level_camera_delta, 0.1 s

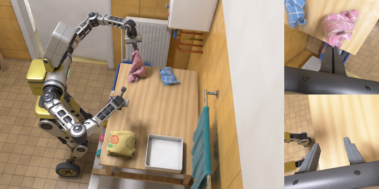R -74 1484 1109, 6 82 57, 99 0 -11, 50. L 11 1404 1541, 21 98 -2, -98 21 -4, 2. Base. Camera 2484, 3 78 62, 100 -4 0

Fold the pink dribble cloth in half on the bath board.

R500500500 L497471479500504496499 B500500500
